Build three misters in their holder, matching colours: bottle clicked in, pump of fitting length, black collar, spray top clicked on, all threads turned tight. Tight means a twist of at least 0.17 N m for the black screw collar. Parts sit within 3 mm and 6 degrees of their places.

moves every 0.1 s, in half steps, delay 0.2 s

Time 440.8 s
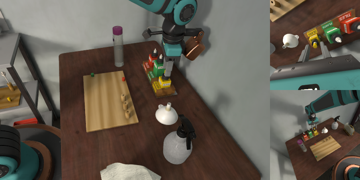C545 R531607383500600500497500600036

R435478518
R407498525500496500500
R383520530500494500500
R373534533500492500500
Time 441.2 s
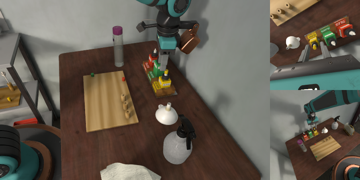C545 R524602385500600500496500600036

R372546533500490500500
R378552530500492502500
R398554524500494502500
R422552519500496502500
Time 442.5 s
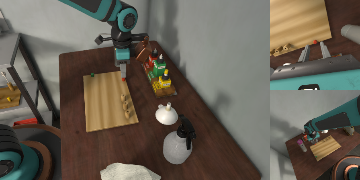C545 R490619394500600500488500599036

R500538500
R500542500
R498536500
R498524498
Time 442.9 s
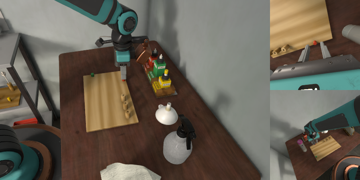C545 R490622394500600500488500599036

R498512498
hold
hold
hold
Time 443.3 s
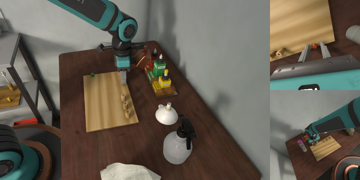C545 R490628394500600500488500599036

R500498500500500500464
hold
hold
hold
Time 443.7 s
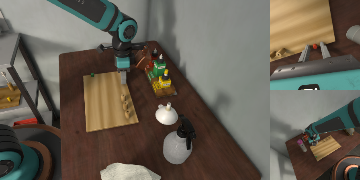C545 R490628394500600500489500599025

R498496500
R498486500
R502470500
R517446510500498500500
R536426522500496500500
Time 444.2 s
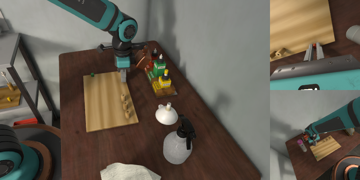C545 R490628394500600500489500599012

R556414537500494500500
R573412547500494500500
R583416556500494500500
R588424559500494500500
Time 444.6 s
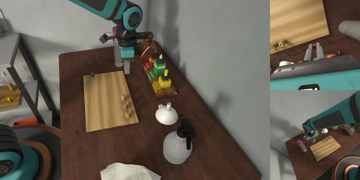C545 R495617398500600500487500599012

R590430560500492500500
R588438559
R578454552500494500500
R563472542
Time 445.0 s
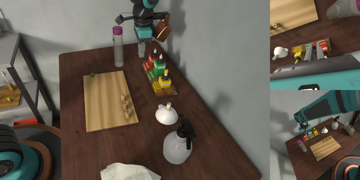C545 R510603408500600500483500598012

R542494526
R524508515
hold
hold
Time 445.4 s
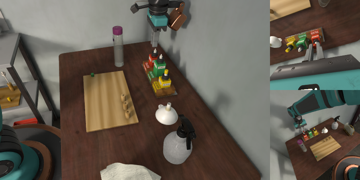C545 R521598415499600499480500598012

R500500500
hold
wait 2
R498504498
R500510498
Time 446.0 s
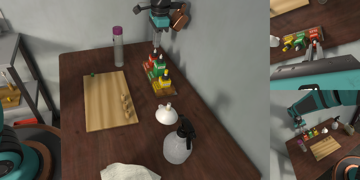C545 R523599416500600500480500598012

R500516498
R500516500
R498514500
R498512500
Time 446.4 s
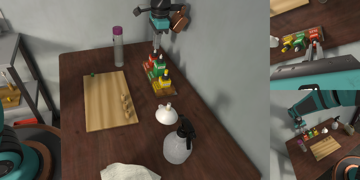C545 R523602416500600500480500598012

R498518498
R498522498
R498524498
R498532498
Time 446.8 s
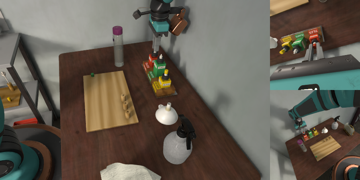C545 R523604416500600500480500598012

R498534500500500500500
R498536500
hold
hold
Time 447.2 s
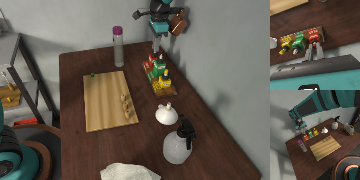C545 R523604416500600500480500598012

R500520498
R500508498
R498500498
R498496500
R498494500
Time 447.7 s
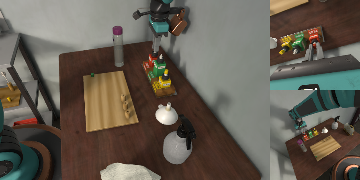C545 R523604416500600500480500598012

hold
hold
R500494498500500500524
hold
hold
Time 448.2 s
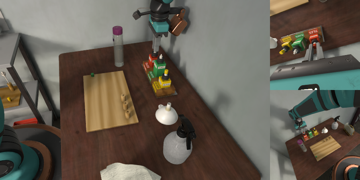C545 R523604416500600500480500598012

R498498500
R498496500
R498484500
R496470497
R482460486
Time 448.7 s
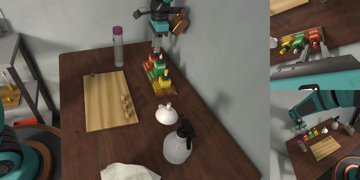C545 R523604416500600500480500598036

R461458472
R428466455
R398476441500502500500
R374492436500504500500
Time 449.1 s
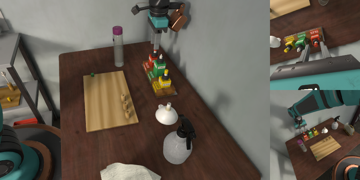C545 R521598415500600500480500598036

R362504438500506500500
R355512450500506500500
R351516461500506500500
R350524474500506500500
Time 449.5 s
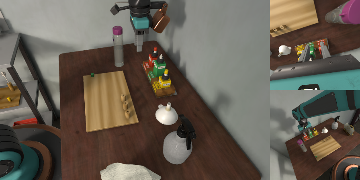C545 R501596405500600500482500598036

R351532484500506500500
R359550494500506502500
R372566502
R404578507500504502500
